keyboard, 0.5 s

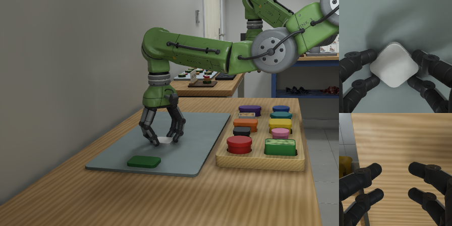R 320 204 1473, 0 100 0, -27 0 -96, 31, tips 18 -24 147, 18 24 146, -18 24 146, -18 -24 146. L -36 318 1003, 0 100 0, -90 0 -43, 41, tips 19 27 147, 18 -30 147, -18 -28 147, -18 24 147. Base. Camera 342, -1 24 97, 100 5 0

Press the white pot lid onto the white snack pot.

L> d36 r45 w15 x18 thumb 0 -2 -1 index 0 4 -1 middle 0 5 -1 ring 0 -3 -2
